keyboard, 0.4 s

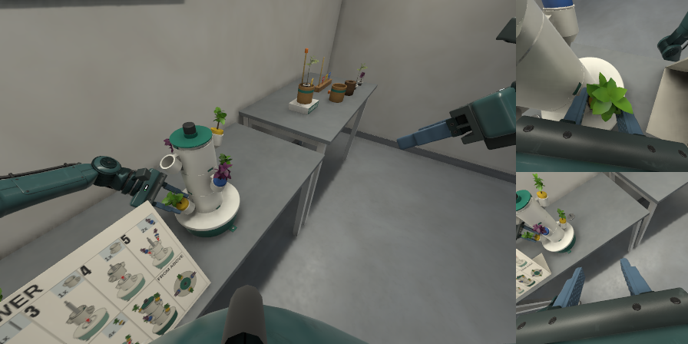R 276 183 303, -35 74 58, 86 1 51, 58. L -236 474 400, 74 67 6, -30 42 -86, 41. Base. Camera 627, 0 66 75, 100 0 0

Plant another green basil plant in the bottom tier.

L> f1 z17
